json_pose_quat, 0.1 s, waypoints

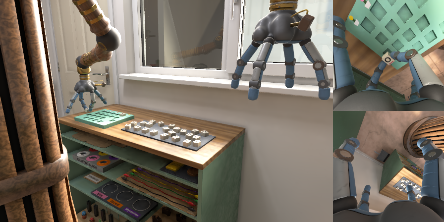R 416 -416 320, 0 0 -100, 0 100 0, 195, tips 0 -110 179, 109 0 179, 0 109 179, -109 0 179. L 410 698 65, 0 -1 -100, 18 -98 0, 23, tips 0 21 179, 136 0 166, 0 -21 179, -136 0 165. Base. Camera -180 -648 419, 66 70 -26, 73 -69 -1
{"right": {"position": [0.416, -0.416, 0.320], "rotation": [0.001, 0.000, -1.000, 0.000], "gripper": 0.195, "thumb": [0.000, -0.110, 0.179], "index": [0.109, 0.000, 0.179], "middle": [0.000, 0.109, 0.179], "ring": [-0.109, 0.000, 0.179]}, "left": {"position": [0.410, 0.698, 0.065], "rotation": [0.003, 0.996, 0.091, -0.001], "gripper": 0.023, "thumb": [0.000, 0.021, 0.179], "index": [0.136, 0.000, 0.166], "middle": [0.000, -0.021, 0.179], "ring": [-0.136, 0.000, 0.165]}, "base": [0.000, 0.000, 0.000]}

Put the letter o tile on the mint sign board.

{"left": {"position": [0.411, 0.697, 0.063], "rotation": [0.000, 0.996, 0.085, 0.000], "gripper": 0.008, "thumb": [0.000, 0.020, 0.178], "index": [0.136, 0.000, 0.165], "middle": [0.000, -0.018, 0.177]}}
